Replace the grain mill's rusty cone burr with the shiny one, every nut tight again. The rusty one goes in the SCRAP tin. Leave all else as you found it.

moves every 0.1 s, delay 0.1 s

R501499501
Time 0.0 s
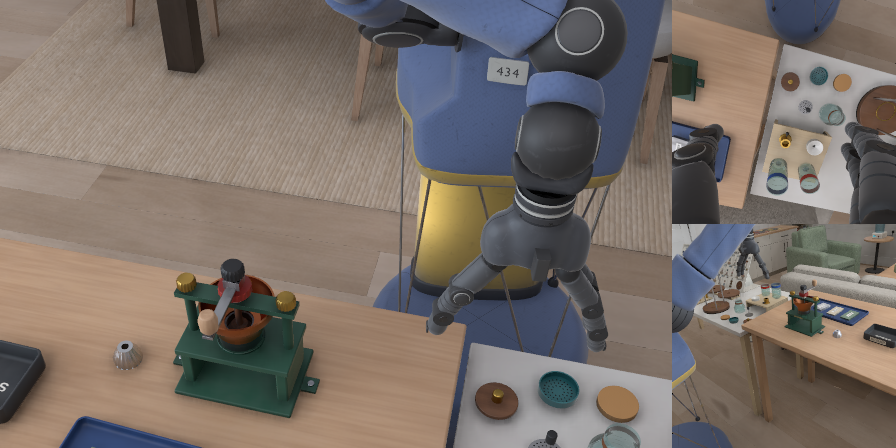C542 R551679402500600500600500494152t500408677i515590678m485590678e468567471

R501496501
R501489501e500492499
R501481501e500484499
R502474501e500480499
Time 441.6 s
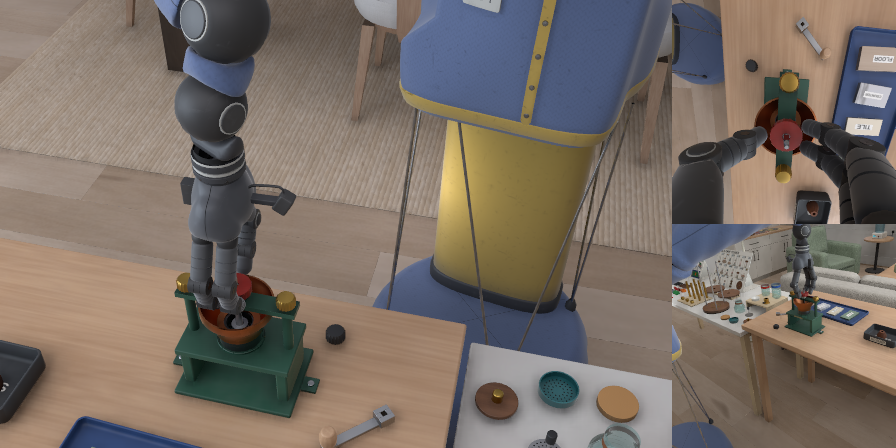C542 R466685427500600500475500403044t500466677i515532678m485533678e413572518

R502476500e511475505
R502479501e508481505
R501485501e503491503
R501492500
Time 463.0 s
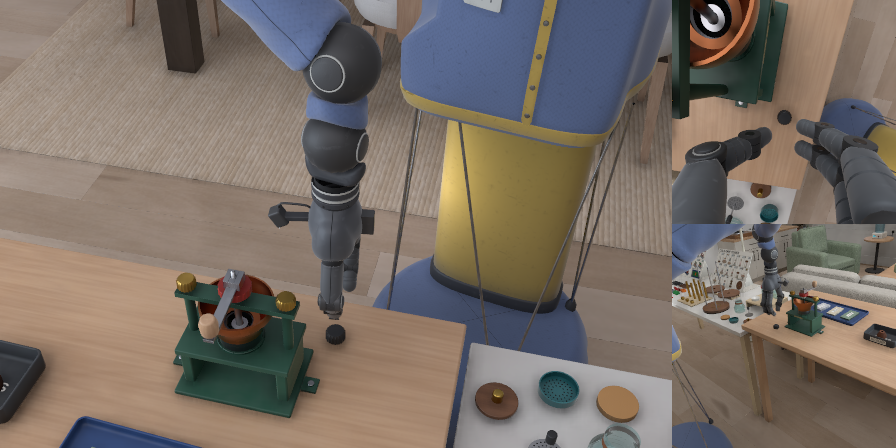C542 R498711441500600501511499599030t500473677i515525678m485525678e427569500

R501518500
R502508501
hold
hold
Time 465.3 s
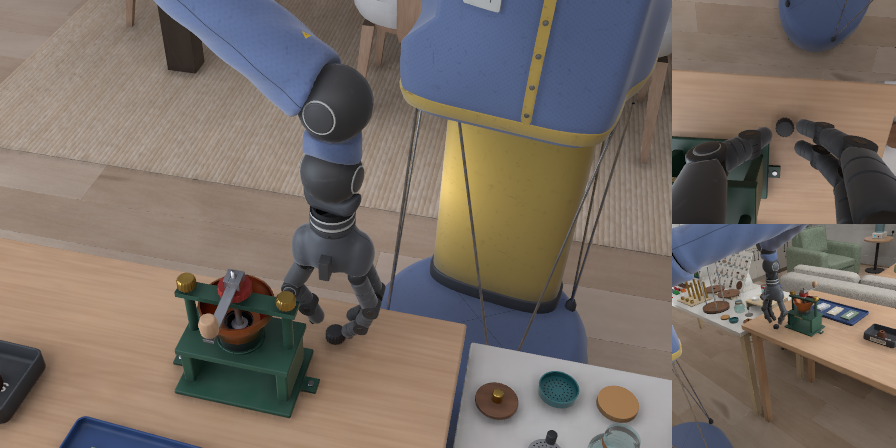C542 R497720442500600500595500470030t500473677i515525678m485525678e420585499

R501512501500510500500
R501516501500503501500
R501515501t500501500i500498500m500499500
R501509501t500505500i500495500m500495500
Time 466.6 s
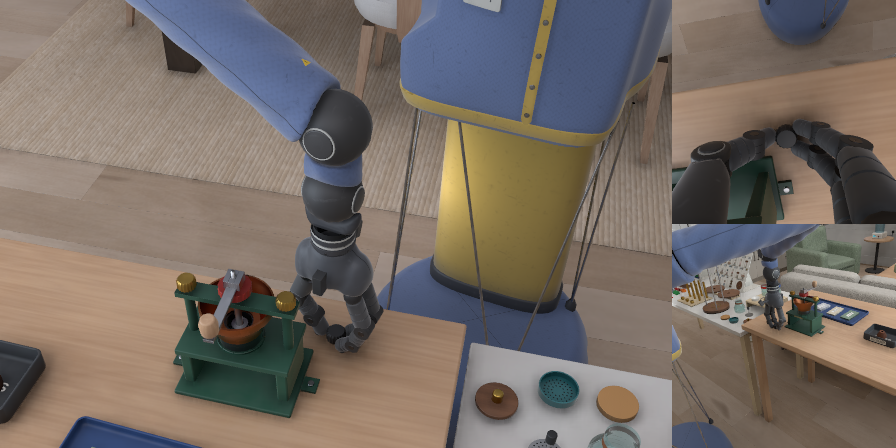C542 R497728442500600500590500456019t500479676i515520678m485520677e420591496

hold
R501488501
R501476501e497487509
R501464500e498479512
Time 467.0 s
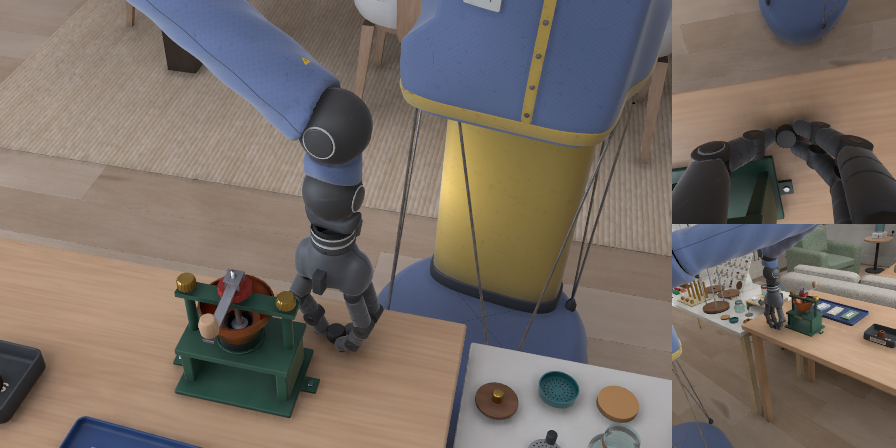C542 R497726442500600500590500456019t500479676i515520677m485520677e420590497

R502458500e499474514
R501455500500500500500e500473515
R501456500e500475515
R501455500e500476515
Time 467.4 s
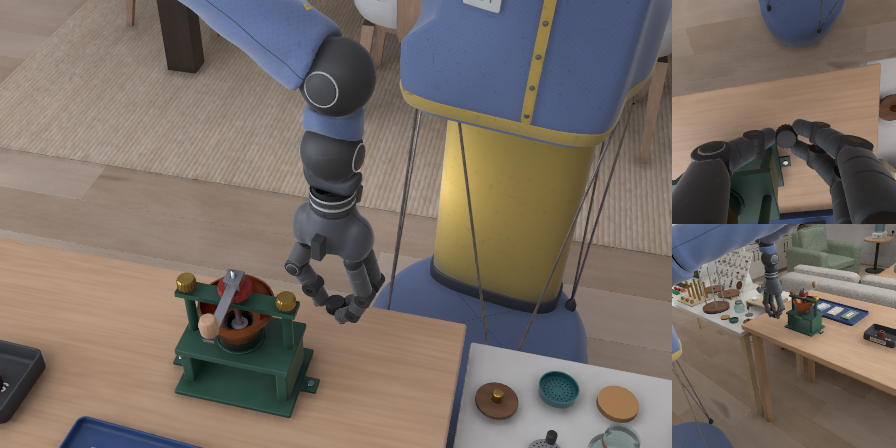C542 R497710442500600500590500456019t500479676i515520677m485520677e420579503

R501458500e501477514
R499464499
R497472498501497500500
R496482498501487500500
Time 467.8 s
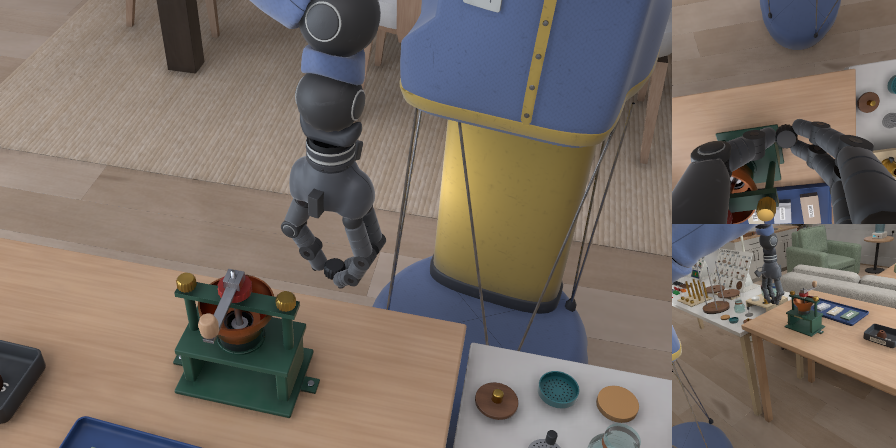C542 R497692442500600499590500456019t500479676i515520677m485520677e420569509

R496489498500476500500e501492505
R495491497500466500500e502491505
R493489496500459500500e502490507
R492489496500456500500e501491507
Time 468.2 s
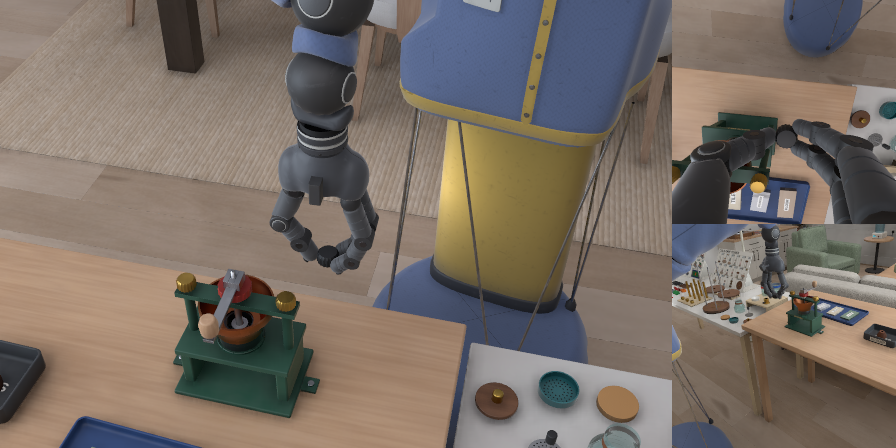C542 R494686440500600500600500495019t500479676i515520677m485520677e421563513

R491490495499456500500e501491507
R490490494499457500500e501491507
R490490495500456501500e502491506
R490490496500456501500e502491506
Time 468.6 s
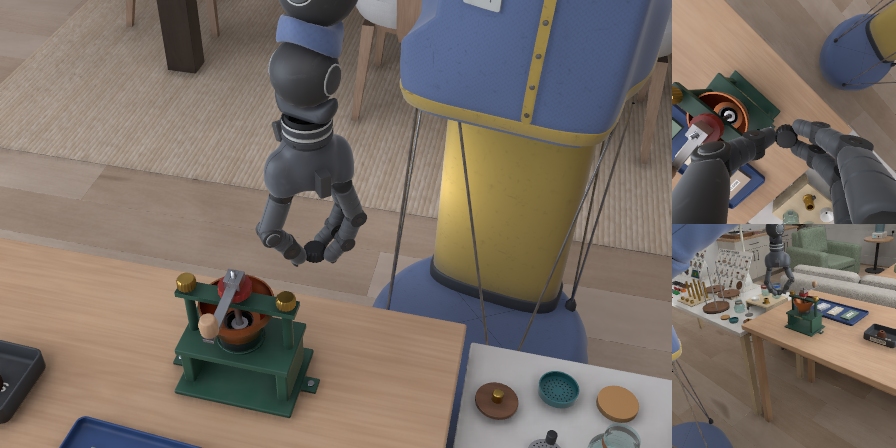C542 R489682438500600500582500558019t500479676i515520677m485520677e422558516

R490490495500456500500e502490507
R490490494500456500500e503490506
R490490495499456500500e503490506
R491491495499456500500e503490506
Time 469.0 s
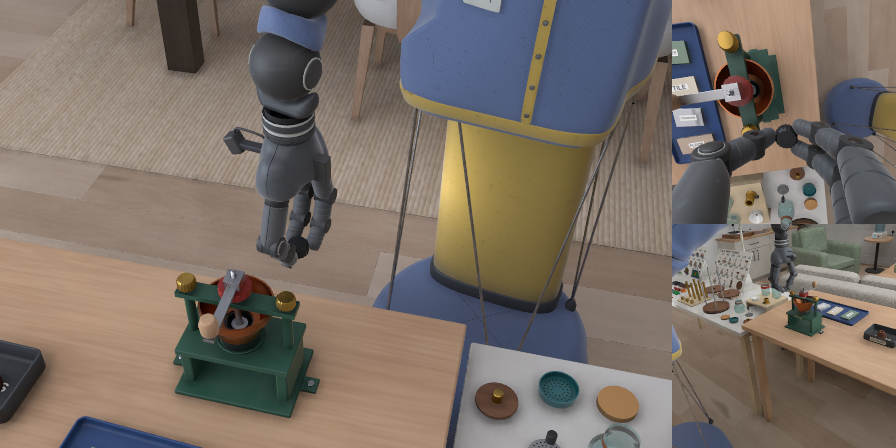C542 R484678435500600500529500596019t500479676i515520677m485520677e424553519

R490490495500456500500e504490505
R490490495500456501500e505490505
R490491495499456501500e505490505
R490491495499457500500e505490505
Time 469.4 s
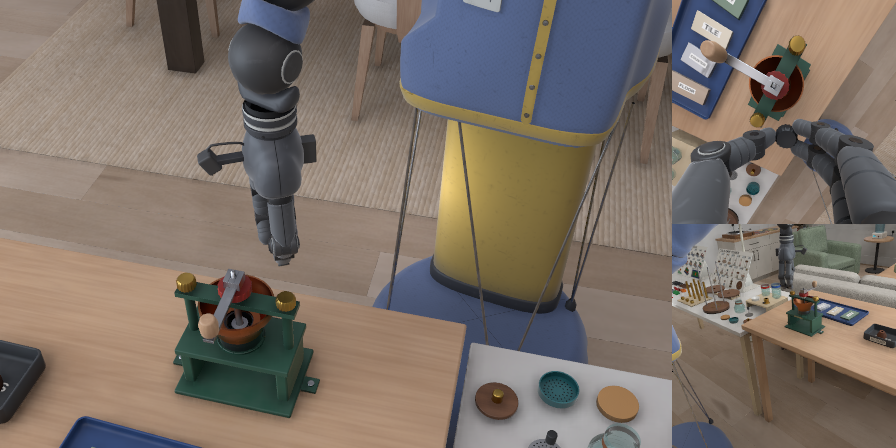C542 R479675433500600500464500593019t500479676i515520677m485520677e426548521

R490491495500457500500e505491503
R489492494500456500500e506491502
R489493494500456500500e507491502
R489494494500455500500e507491502
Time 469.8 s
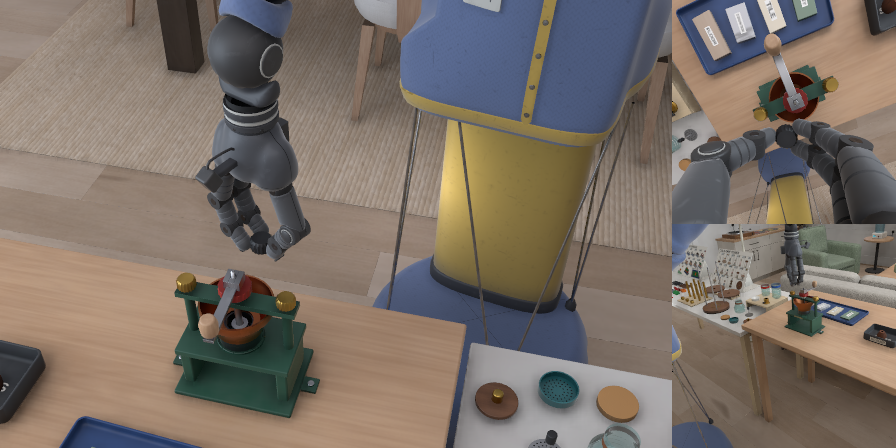C542 R474672430500600500414500551019t500479676i515520677m485520677e429543523

R488494494499455500500e508491501
R489495494499456500500e498502500
R489496495500459501500e484520498
R491500496500468501500e484521496
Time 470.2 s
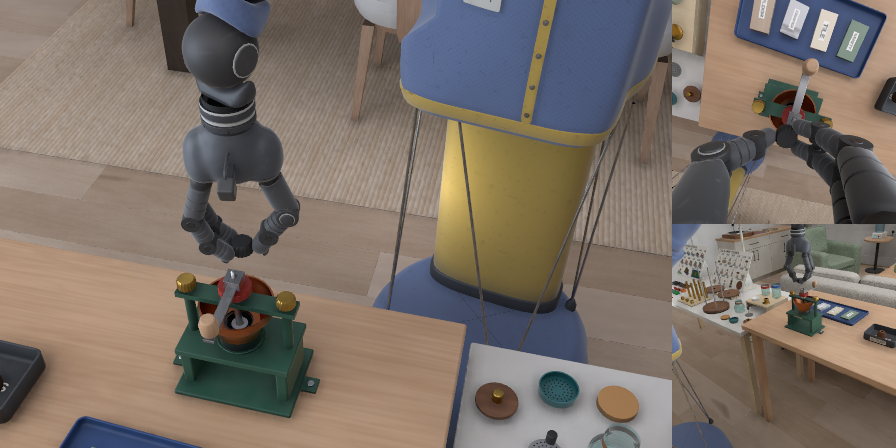C542 R470670428500600500400500496019t500479676i515520677m485520677e431541523

R495505498500481500500
R500508499500491500500
R502511500
R502509500
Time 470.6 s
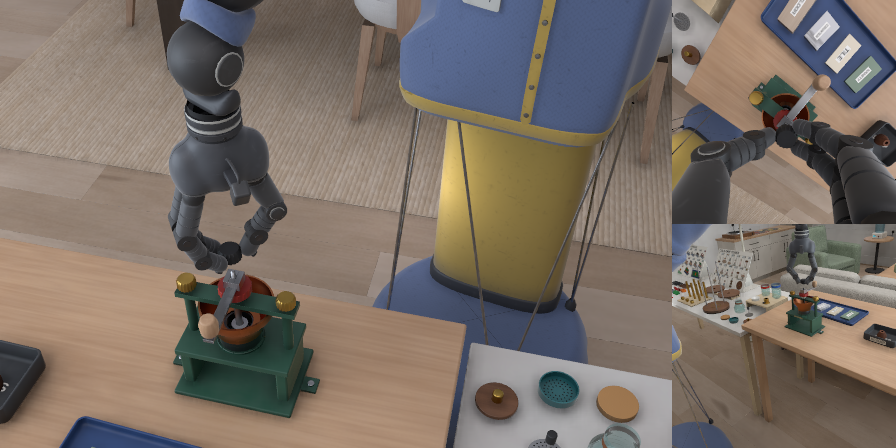C542 R466673427500600500407500463019t500479676i515520677m485520677e426547521

R501504501
hold
hold
hold
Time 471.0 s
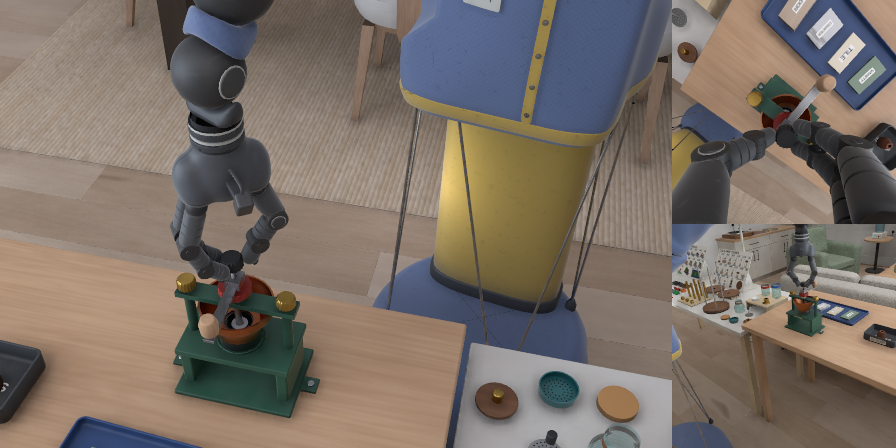C542 R466675427500600500407500463019t500479676i515520677m485520677e426548521

R501498500500499500500
hold
hold
hold
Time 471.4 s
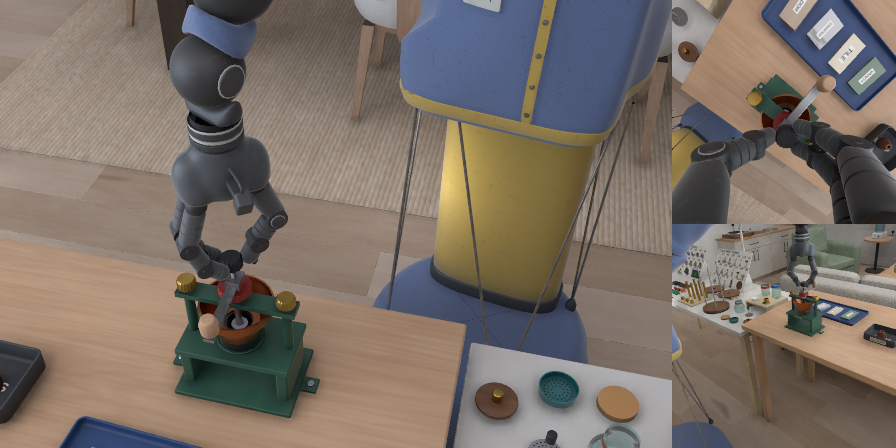C542 R466675427500600500407500462019t500479676i515520677m485520677e426548521

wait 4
R502500501
R502501501
R502502501
R502503501e494509498
R502503500e491514497
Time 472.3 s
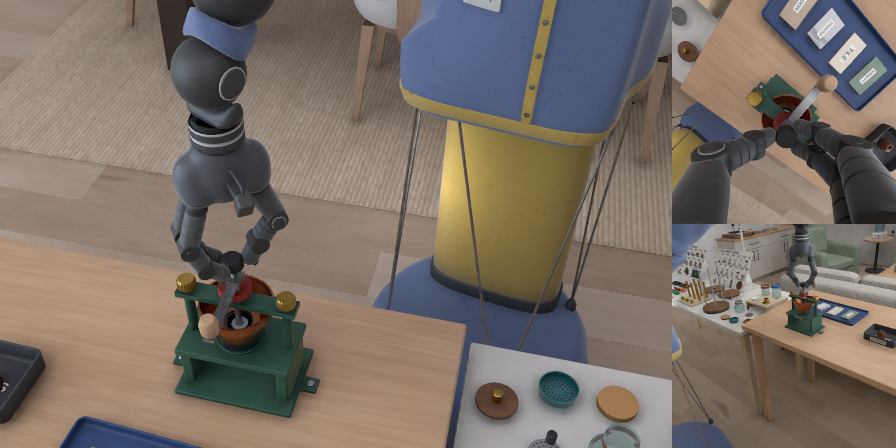C542 R467676427500600500407500462019t500479676i515520677m485520677e426548521

R501503500e491515497
R501503500e493512497
R502503501
R502502501
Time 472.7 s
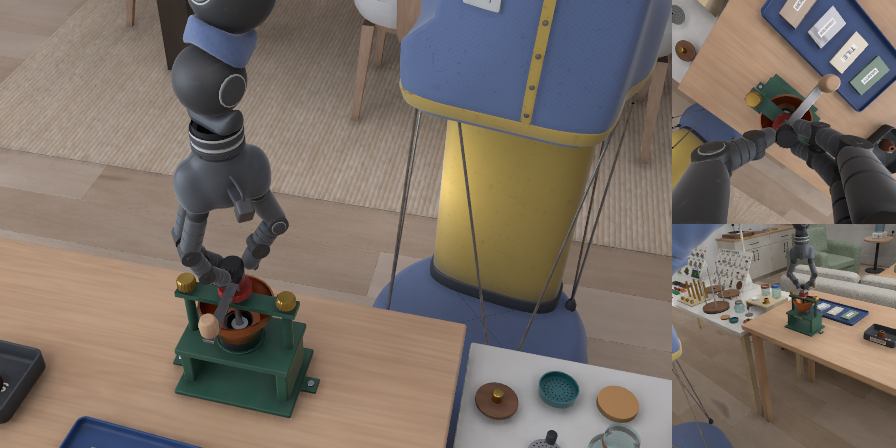C542 R466678427500600500407500462018t500479676i515520677m485520677e423553520

R501498501
hold
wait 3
R502499500
R502499500500502500500
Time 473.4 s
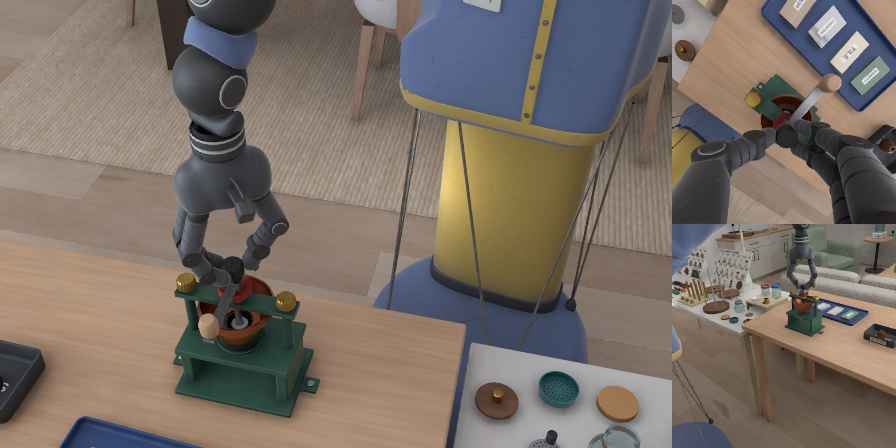C542 R467678427500600500407500462018t500479676i515520678m485520677e423553520

R502499500500511500500
R502499500500522500500
R501499500500535500500
R501499499500545500500e494512497
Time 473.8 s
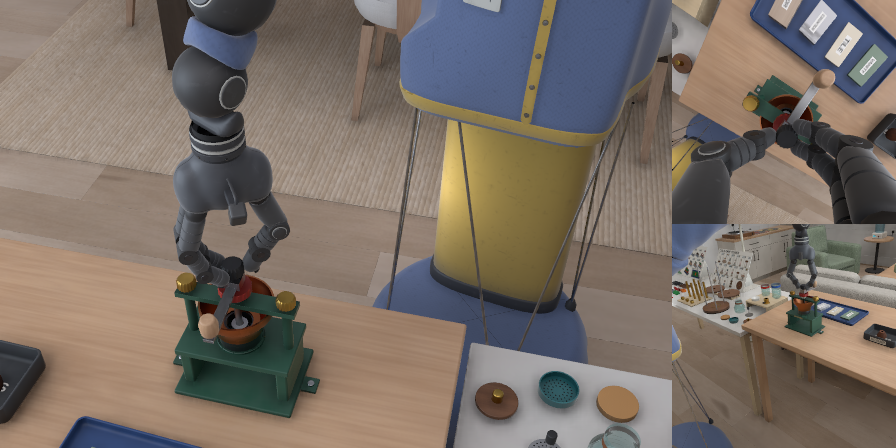C542 R467678427500600500402500478018t500479676i515520678m485520677e422555520

R501499499500549501500
R502499499500550501500
R501499499500549500500
R501499499500549500500e494512498
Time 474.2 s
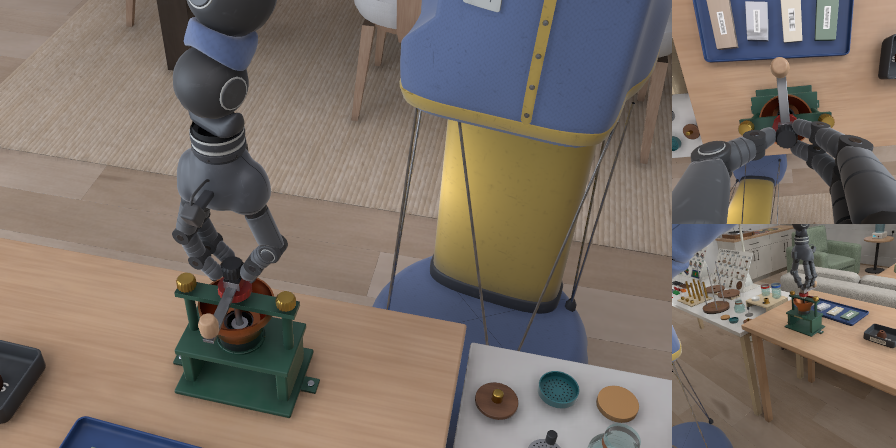C542 R467678426500600500412500547018t500479676i515520678m485520677e419560519

R501499499500550500500
R500499500500550500500
R500499500500549500500e494512498
R500499500501549500500
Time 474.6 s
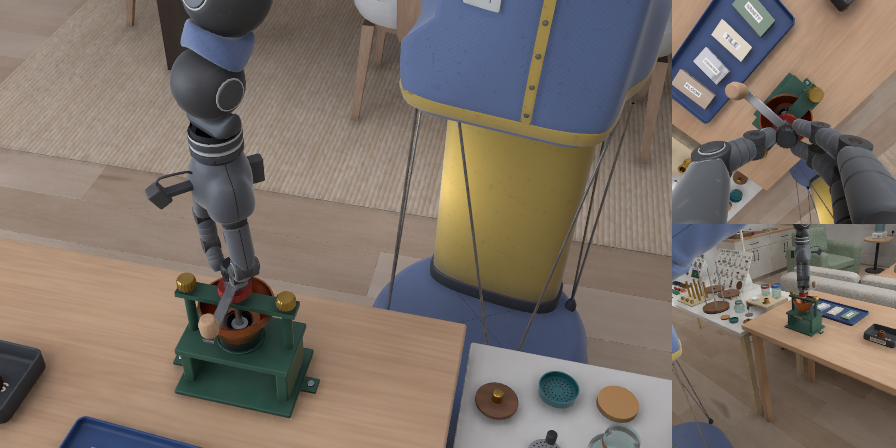C542 R466678425500600500476500597018t500479676i515520678m485520678e416566519

R500499500501549500500
R500499501500550501500t500509497m500492497e495511499
R500499501500550501500
R501499501500549500500e495510499
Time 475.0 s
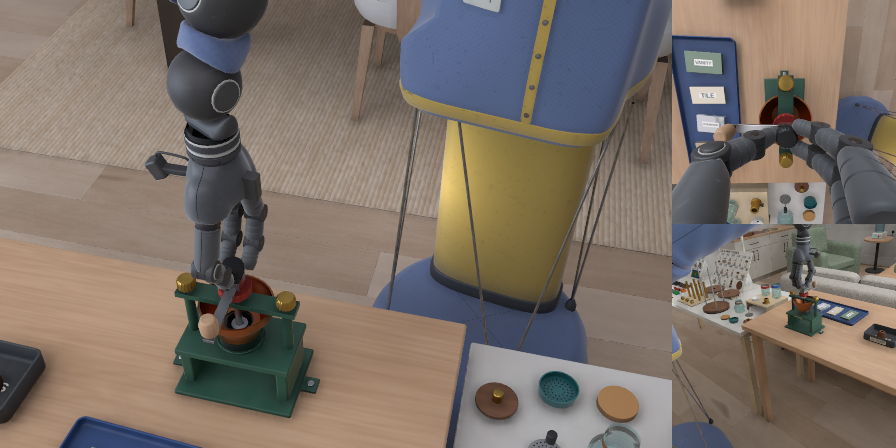C542 R465678426500600500540500592018t500479676i515520678m485520677e414569518

R501499501500549500500
R501499501500548500500
R501499501500547500500e496510499
R501499502501547500500e501499500
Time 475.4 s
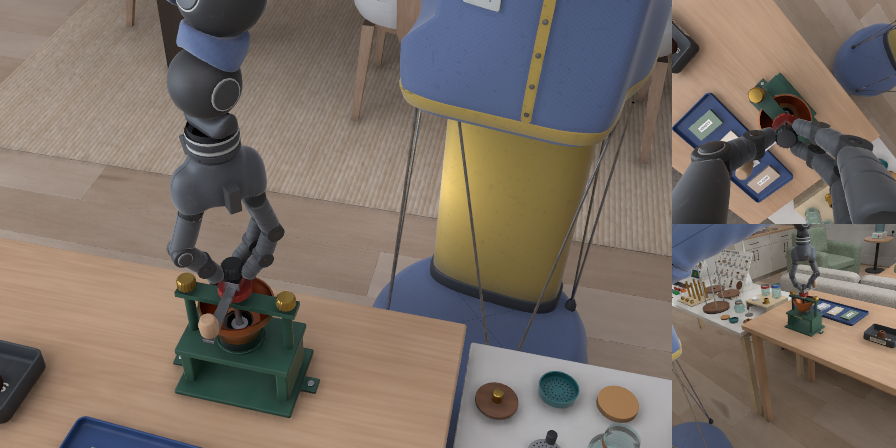C542 R465678426500600500591500542018t500479676i515520678m485519677e412573518

R501499502501546500500e504492501
R502499502500546500500
R502499502500547500500e497506500
R502499501500546500500
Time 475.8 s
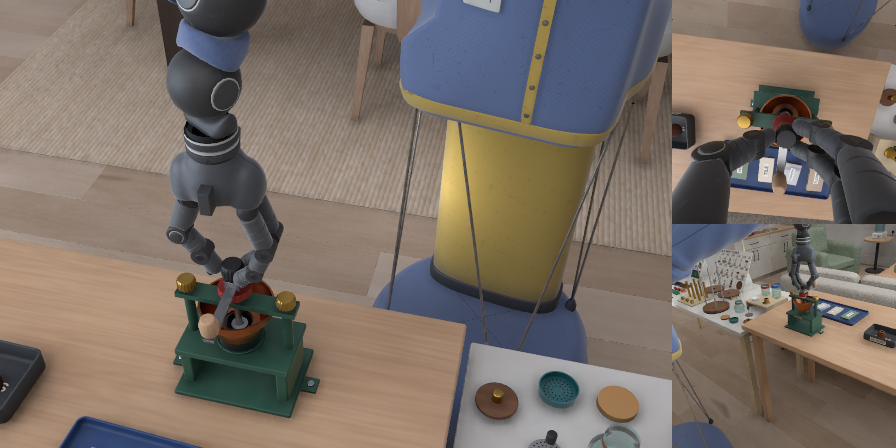C542 R465678427500600500594500465018t500479676i515519677m485519677e412572519

R502499501500544500500e498506499
R502499501500544500500e502495501
R503499501500545500500e502495500
R503499501500547500500
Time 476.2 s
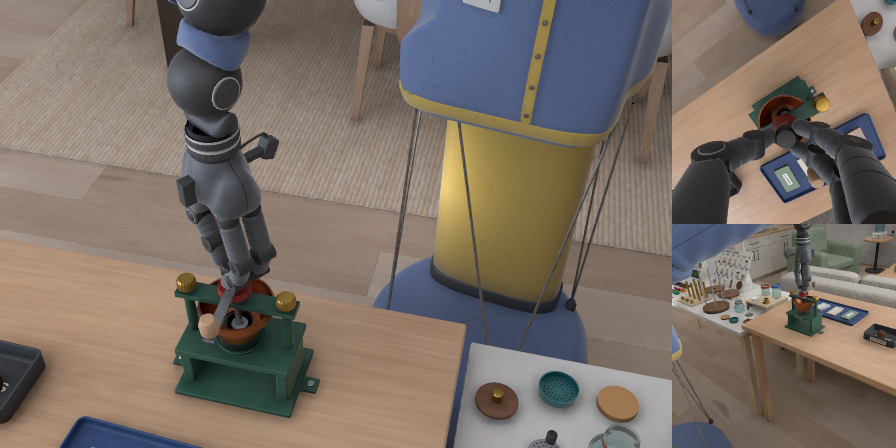C542 R465678427500600500551500414018t500479676i515519678m485519677e412571519

R503499501500548500500e496509499
R503499501500547500500
R503499501500540500500e501498500
R502499501500531500500e507484502
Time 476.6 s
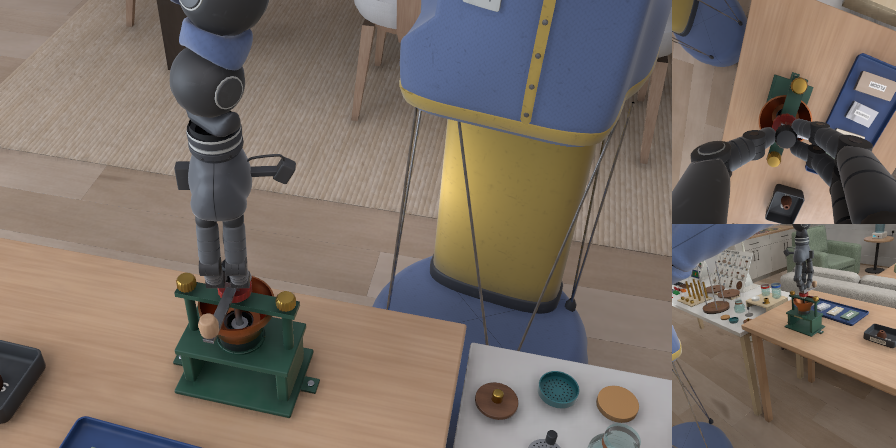C542 R466678427500600500492500400018t500479676i515519677m485519677e411573518

R502498501500518500500
R502498501500507500500e502496501
hold
hold
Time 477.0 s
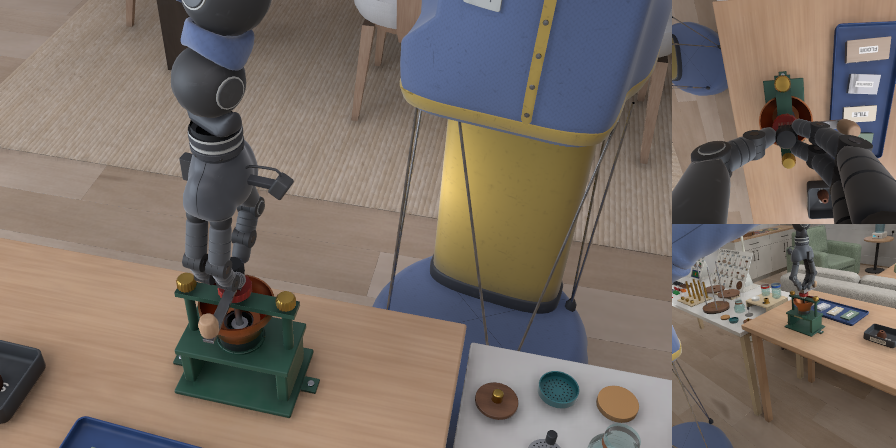C542 R466678427500600500462500407018t500479676i515519678m485519677e414568519

R502499500500499500500t500508498i500493498m500494498e501498500
Rt500503499i500497499m500497499e503494500
Rt500499500i500501500m500501500e504492500
R502499500500497500500t500498500i500502500m500502500e504492501
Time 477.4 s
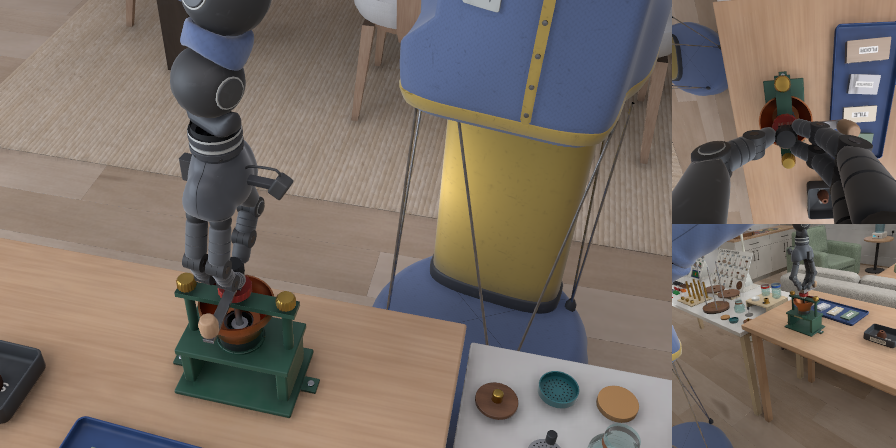C542 R466678427500600500463500407019t500478676i515520678m485519677e415566519

R501499501500488500500t500497500i500503500m500503500e503494501
R501498501500478500500i500503500m500503500
R501499501500466500500e503495500
R500499500499456500500m500501500
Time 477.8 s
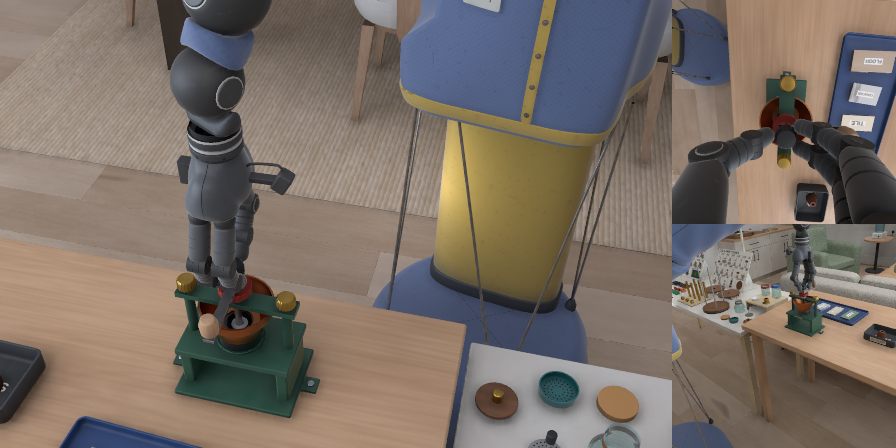C542 R466678427500600500486500401025t500475676i515523678m485523677e417562520

R500498500499454500500t500499500i500502500m500501500
R500498500500456500500
R500498500500456500500t500499500m500502500
R500498500500454500500t500499500
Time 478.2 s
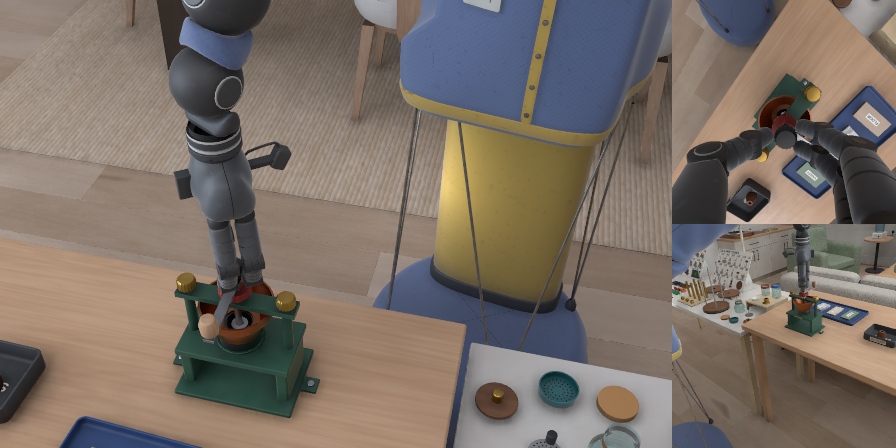C542 R466678427500600500551500414028t500474676i515525678m485524677e419559520

R500498500500452500500e505493500
R501499500499451500500
R502498499499451500500e507490499
R501498499500451500500
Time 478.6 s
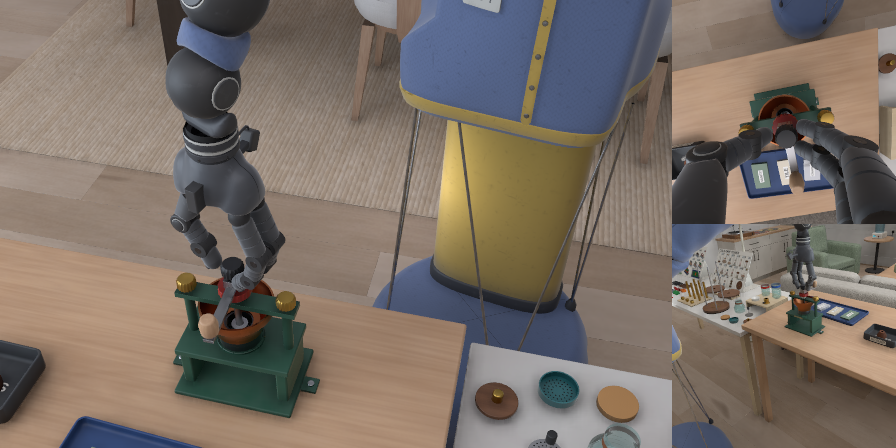C542 R465678426500600500592500460029t500473676i515525678m485525677e420557520

R501498499500451501500e509489498
R501499500500452500500
R502498500500452500500e508490499
R502498499499451500500
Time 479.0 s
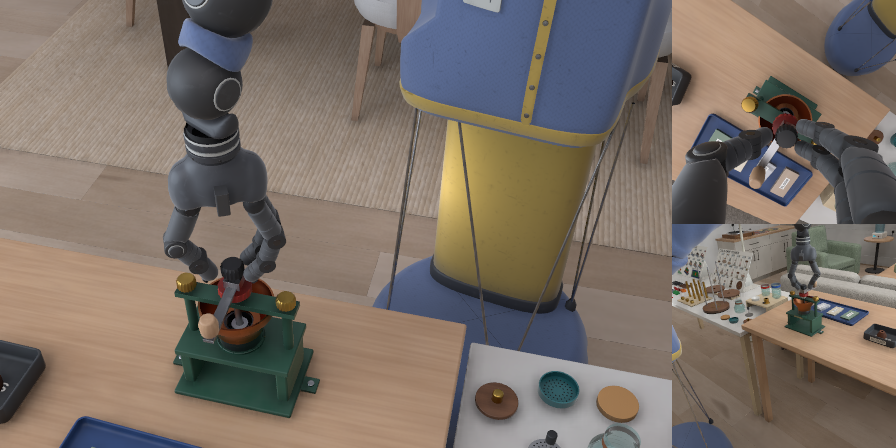C542 R465678426500600501591500541029t500473676i515525678m485525677e425550520

R502498500499451500500e510488499
R503499500500451500500
R503498500500451500500
R502498500500452500500e511489499
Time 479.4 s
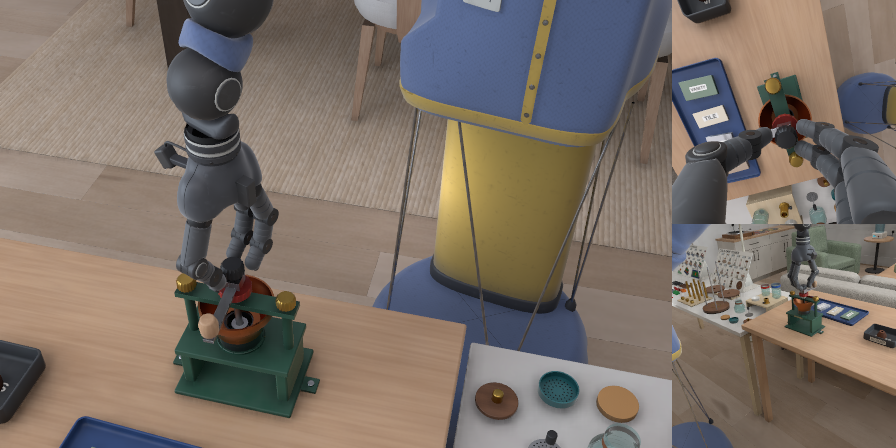C542 R466678425500600500540500592029t500473676i515525678m485525677e430544519

R502498501499451500500
R503498501499451500500e512488499
R503498501500451500500
R502498501500450500500
